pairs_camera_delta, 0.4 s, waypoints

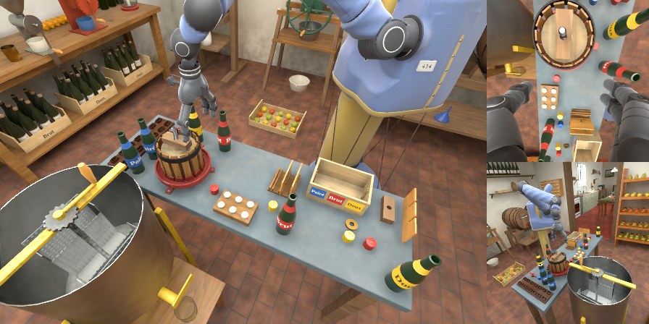R -154 -134 813, -2 66 75, 41 -68 60, 128, tips 0 -76 177, 15 74 178, -15 74 178. Base. Camera 824, 1 -66 -75

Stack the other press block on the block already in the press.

position x=+147 y=+38 z=-11 rotation rx=+0.0 ry=+0.4 rz=-0.4 grip=+3 thumb thumb_x=+0 thumb_y=-1 thumb_z=+0 index index_x=+0 index_y=+1 index_z=+0 middle middle_x=+0 middle_y=+1 middle_z=+0 | base forward=+0 left=+0 turn_left=+0.0
